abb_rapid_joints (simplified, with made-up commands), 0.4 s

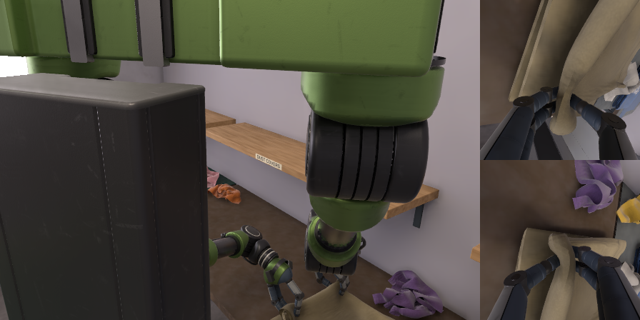R joints -17 35 41 5 -65 114, 654 -117 848, 4 -53 -85, -21 -83 51, 4, tips 0 -5 141, 12 16 146, -12 16 146. L joints -9 20 53 71 -91 80, 493 -23 847, -24 -49 -84, -11 -85 52, 2, tips 0 18 144, 12 -1 146, -12 -1 146. Torso joints 735. Base. Camera -345 -283 1607, 84 43 -33, 45 -89 0
T_ROB_R: MoveAbsJ [-16.6,35.3,41.0,4.9,-65.0,113.5], v10, fine, tool0;
T_ROB_R: g_MoveTo 3.5;
T_ROB_R: Set_thumb [0.0,-4.7,141.5];
T_ROB_R: Set_index [11.5,15.9,145.7];
T_ROB_R: Set_middle [-11.5,16.0,145.9];
T_ROB_L: MoveAbsJ [-9.1,19.6,53.2,70.8,-90.5,80.3], v10, fine, tool0;
T_ROB_L: g_MoveTo 2.1;
T_ROB_L: Set_thumb [0.0,18.2,144.0];
T_ROB_L: Set_index [11.5,-1.5,145.6];
T_ROB_L: Set_middle [-11.5,-0.6,145.8];
Set_torso [735.2];
Set_base [0.0,0.0,0.0];

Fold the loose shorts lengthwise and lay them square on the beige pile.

T_ROB_R: MoveAbsJ [-16.6,32.5,52.5,4.5,-73.7,114.4], v150, fine, tool0;
T_ROB_R: g_MoveTo 0.0;
T_ROB_R: Set_thumb [0.0,10.4,133.7];
T_ROB_R: Set_index [11.5,-0.7,138.7];
T_ROB_R: Set_middle [-11.5,-0.1,139.3];
T_ROB_L: MoveAbsJ [-9.0,17.0,63.8,71.2,-93.3,87.8], v150, fine, tool0;
T_ROB_L: g_MoveTo 0.0;
T_ROB_L: Set_thumb [0.0,-3.8,134.1];
T_ROB_L: Set_index [11.5,15.1,137.2];
T_ROB_L: Set_middle [-11.5,16.2,136.5];
Set_torso [697.5];
Set_base [0.1,0.2,0.0];
